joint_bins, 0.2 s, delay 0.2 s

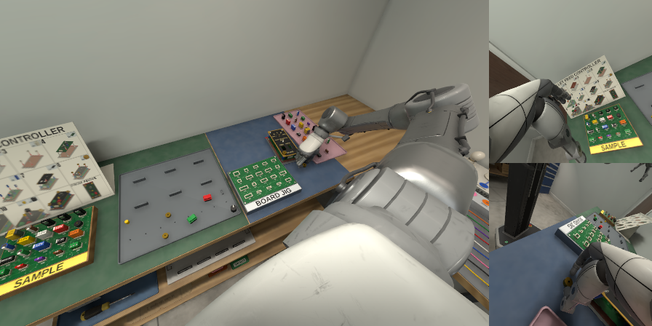R joints 6 90 -52 71 -32 66 48, 360 -612 12, 0 0 -100, 10 100 0, 14, tips 16 29 123, 18 72 124, 7 47 80, -11 43 71. L joints 52 73 -16 126 73 -100 54, 580 343 418, 0 0 -100, -100 0 0, 104, tips 9 10 133, 25 -112 135, 6 -113 135, -11 -113 131. Torso joints 822. Base. Head -39 48. Camera 115 -52 639, 51 -42 -75, -63 -77 0

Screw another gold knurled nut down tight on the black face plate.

128 128 128 128 128 128 128 35 128 128 128 128 128 128 128 128 128 128 128 128 128 128 128 128 128 128 128 255 128 128 128 128 128 128 128 128 128 128 128 128 128 128 128 128 128 128
